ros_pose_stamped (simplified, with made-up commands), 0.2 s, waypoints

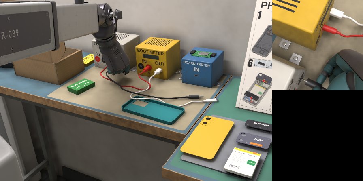R 799 214 29, 39 58 -71, -3 -77 -64, 0, tips 19 37 104, 19 58 104, 7 33 70, -8 29 64, -17 30 57. Base. Camera -91 -433 505, 75 48 -46, 50 -86 -8
pose: {position: {x: 0.7995, y: 0.2141, z: 0.0293}, orientation: {x: -0.922, y: 0.080, z: -0.183, w: 0.332}}
gripper: {position: 0.0000}
thumb: {thumb_x: 0.0188, thumb_y: 0.0365, thumb_z: 0.1040}
index: {index_x: 0.0189, index_y: 0.0578, index_z: 0.1040}
middle: {middle_x: 0.0068, middle_y: 0.0326, middle_z: 0.0698}
ring: {ring_x: -0.0077, ring_y: 0.0287, ring_z: 0.0641}
little: {little_x: -0.0169, little_y: 0.0304, little_z: 0.0566}
base: {forward: 0.0000, left: 0.0000, turn_left: 0.000}

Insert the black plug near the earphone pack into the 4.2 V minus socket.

pose: {position: {x: 0.8004, y: 0.2130, z: 0.0286}, orientation: {x: -0.922, y: 0.078, z: -0.180, w: 0.334}}
gripper: {position: 0.0009}
thumb: {thumb_x: 0.0193, thumb_y: 0.0465, thumb_z: 0.0975}
index: {index_x: 0.0214, index_y: 0.0468, index_z: 0.0975}
middle: {middle_x: 0.0068, middle_y: 0.0326, middle_z: 0.0705}
ring: {ring_x: -0.0078, ring_y: 0.0289, ring_z: 0.0631}
little: {little_x: -0.0167, little_y: 0.0305, little_z: 0.0580}
base: {forward: -0.0001, left: -0.0006, turn_left: 0.000}
